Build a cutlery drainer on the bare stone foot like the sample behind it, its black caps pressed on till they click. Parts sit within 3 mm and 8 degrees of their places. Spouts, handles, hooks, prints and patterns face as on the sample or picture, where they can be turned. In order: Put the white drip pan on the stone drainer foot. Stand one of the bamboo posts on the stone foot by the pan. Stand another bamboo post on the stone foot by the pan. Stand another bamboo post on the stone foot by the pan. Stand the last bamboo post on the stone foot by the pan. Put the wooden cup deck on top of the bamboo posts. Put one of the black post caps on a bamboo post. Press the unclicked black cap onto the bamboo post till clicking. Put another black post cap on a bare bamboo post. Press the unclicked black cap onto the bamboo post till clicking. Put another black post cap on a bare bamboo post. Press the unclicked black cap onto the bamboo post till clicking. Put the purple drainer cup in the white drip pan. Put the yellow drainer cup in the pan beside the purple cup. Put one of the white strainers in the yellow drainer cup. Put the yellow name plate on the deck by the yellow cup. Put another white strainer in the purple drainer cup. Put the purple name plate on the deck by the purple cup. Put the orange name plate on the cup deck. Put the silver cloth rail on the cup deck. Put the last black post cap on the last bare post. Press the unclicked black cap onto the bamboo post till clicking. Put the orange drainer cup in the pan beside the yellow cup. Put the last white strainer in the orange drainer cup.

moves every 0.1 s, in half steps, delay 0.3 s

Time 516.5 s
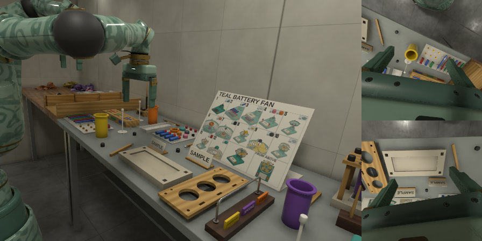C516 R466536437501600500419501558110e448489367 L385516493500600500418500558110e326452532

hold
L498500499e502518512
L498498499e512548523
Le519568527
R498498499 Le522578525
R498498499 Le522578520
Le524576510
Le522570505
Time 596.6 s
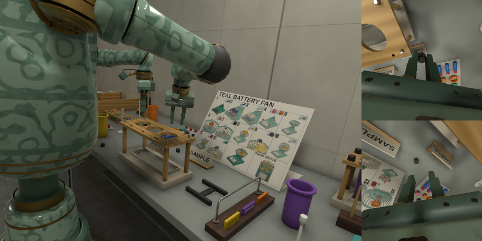C516 R501564475494597521401496490030e516501393 L464552476499600501479499598017e403501512

R503572514510468498500
R501556507507476499500 L499500497
R500538500505486498500
R498518499
hold
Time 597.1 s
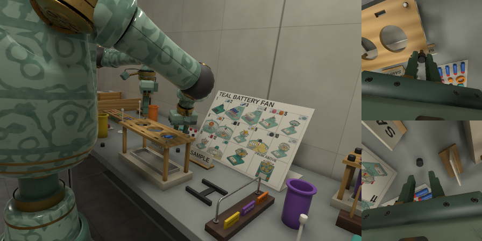C516 R504583480488596526408500461030e508512396 L466553470499600500478499598017e407502510

hold
R500498500500500500500
hold
hold
R498500499 L500506500
L500514500
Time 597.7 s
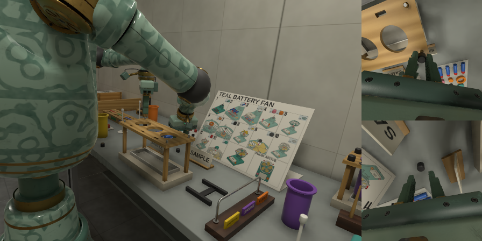C516 R504585480489596527409500460030e508513396 L466553470499600500478499598017e407502510

L500518500
L500516500501500498500
L498512499
L498508499
hold
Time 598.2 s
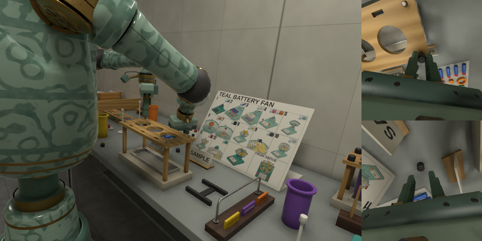C516 R503585480489596527409500460030e508513396 L466557470499600501478499598017e407504509

hold
hold
L500502500500500500510
L500504500
hold
hold
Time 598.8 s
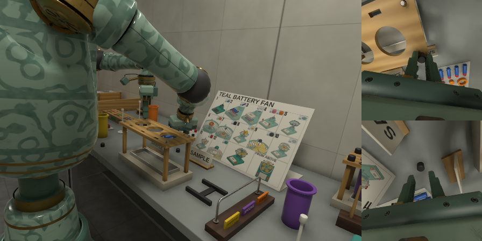C516 R503585480489596527409500460030e508513396 L466558470499600501478499598022e406505509

L498492499
L498484499
L500478500
L501478498500500500473
L501484498
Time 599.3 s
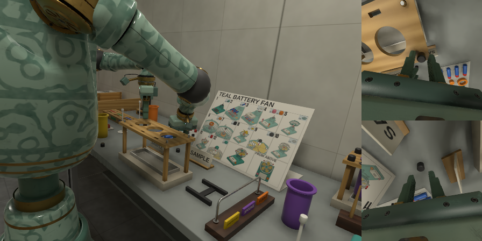C516 R503585480489596527409500460030e508513396 L466556470499600501478499598027e406504509

L499496497
L498504499
L500508500
L500512500
L498514499
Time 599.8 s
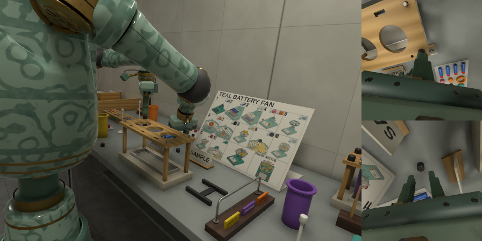C516 R503585480489596527409500460030e508513396 L466554470499600501478499598000e407502510

L498518499
L500522500
L500524500
L497524501
hold
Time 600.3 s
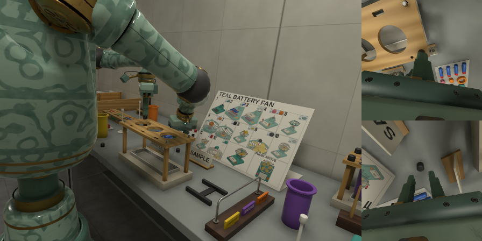C516 R503585480489596527409501460030e508513396 L467555470500600501478499598000e407503509

L497524501
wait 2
R504508502 L497518501
R503518503 L497510501
R501530503 L497494501
R501536503 L497478501e501490503
R500530500 L498472499
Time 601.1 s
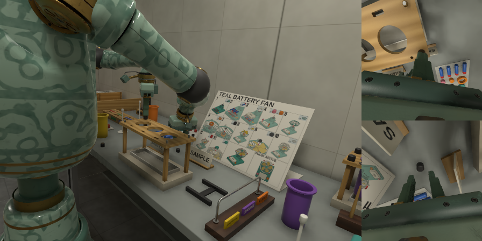C516 R504586480489596527409501460030e507514396 L467555470500600501478499598000e407503509

R498520499 L498478499
R498510499 L500488500
hold
hold
R500500500500500500471
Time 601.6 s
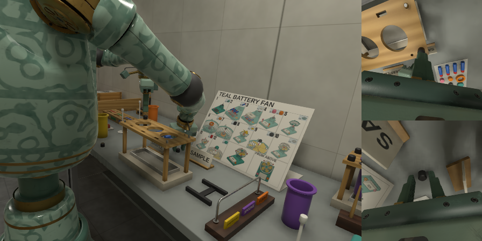C516 R504594480488596527409500459030e503516398 L467551470499600501478499598000e408500510

hold
hold
hold
hold
hold
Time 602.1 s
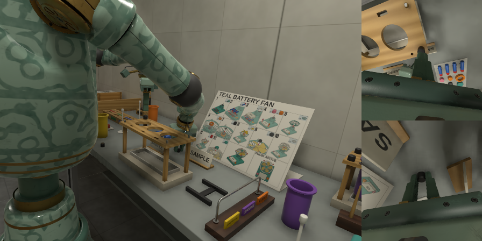C516 R504594481488596527409500459017e502516398 L467551470499600501478499598000e408500510

hold
hold
R501500498
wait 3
R499486497 L486498503500500500529
R499466497500498500500 L467500506
R499436491500488500500 L443514513500502500500
R499412482500480500500 L421532517
R500396474500474500500 L409544520500502500500
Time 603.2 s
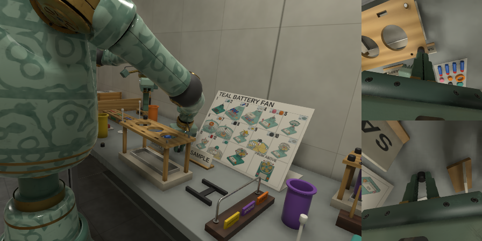C516 R504592480489596527409500460017e505515397 L465550471499600501478499598028e405500511

R502392468499472502500e553448468 L406552521500502500500e400534510
R504396460499470502500 L409558520
R504400450499466502500 L412562519499502502500
R506410435497464501500 L414568518501504503500
R507426422497462501500 L421572517
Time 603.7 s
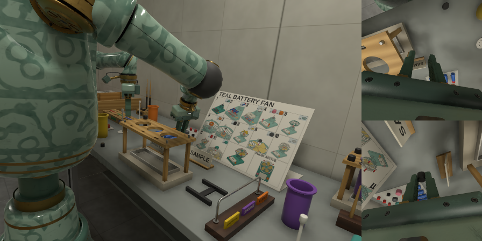C516 R504568474484596525418501442017e518504388 L443561476500600500480500598029e381507515

R510450409499460502500 L431578514500502500500
R512472401499462502500 L444576513500502500500
R515490391497468501500 L462560508
R514500389497472501500 L481538505500502500500
R514508389499470502500 L493520501
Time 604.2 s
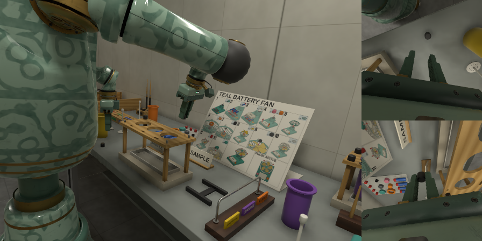C516 R507549452477596518444502417017e527496370 L421582481499600500483500599029e359511512

R512510399499470502500
R510510424497476501500
R505508452498484499500
R500506478
R500502494500496500500
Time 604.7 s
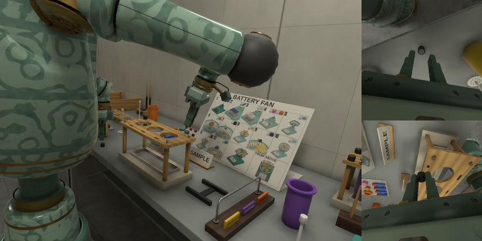C516 R510550426473596511466501406017e529495348 L419587481498600500484500599029e357512511

hold
hold
R498506499
R497514497500502500500
R497518497
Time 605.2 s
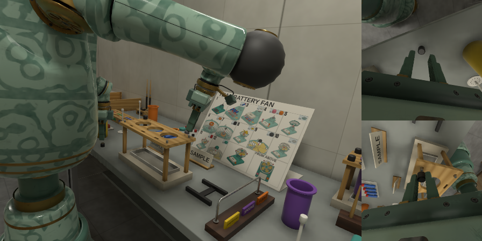C516 R510551424473596509470501405017e529495346 L419587481499600500484500599029e357512511

R499516497
R498512499
R500508500
hold
hold
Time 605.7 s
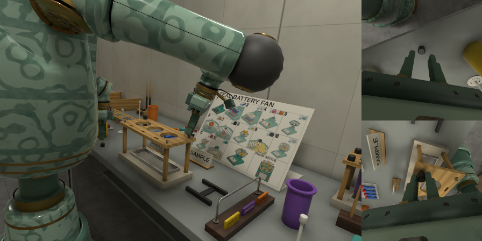C516 R510554423473596509469501405017e528497346 L419587481499600500484500599029e357512511

hold
R498502499499500502510
R500504500
R500504500500500500500
R500500500
R498492499
